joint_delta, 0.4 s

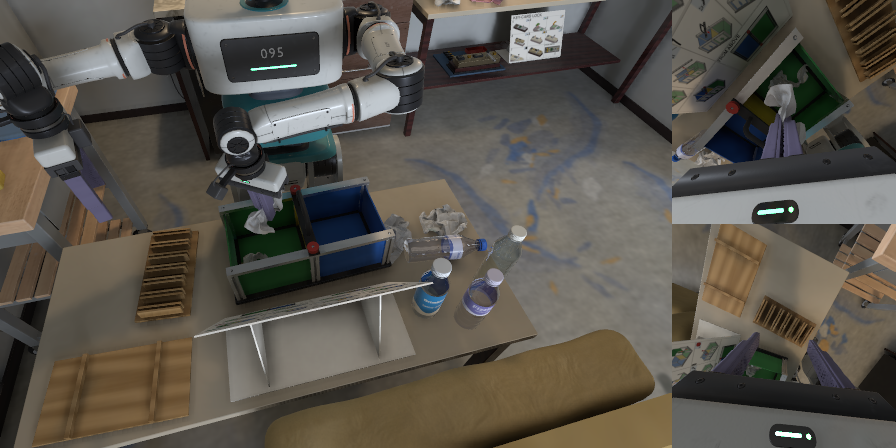R joints 84 74 -56 114 -80 116 -66, 367 -371 1082, 0 0 -100, -95 -30 0, 90. L joints 98 -2 -95 83 -74 91 -127, 375 -62 975, -13 9 -99, -52 -86 -1, 2. Torso joints 383. Base. Camera 928 -20 1616, -61 13 -79, 19 98 1

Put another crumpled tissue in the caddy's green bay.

R500500500499500500500500 L427495443498434432500503 B500500500
